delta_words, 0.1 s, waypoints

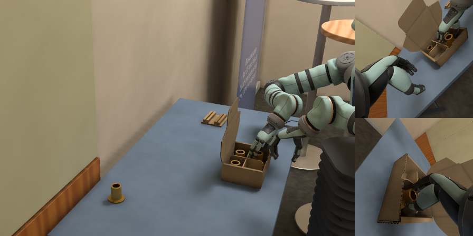R 309 774 1403, -21 98 8, -73 -10 -68, 26, tips 12 20 104, 18 59 105, 3 57 104. L 341 660 1187, 0 100 0, 91 0 -42, 39, tips 13 -14 104, 18 -65 105, 3 -65 105. Base. Camera 832, 1 42 91, 100 -4 0

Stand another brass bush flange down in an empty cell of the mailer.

R right 1 down 6 tipaway 0 close 14t501515496i500490498m500496499 L right 0 open 1t500501500i500500500m500500500 B499500501
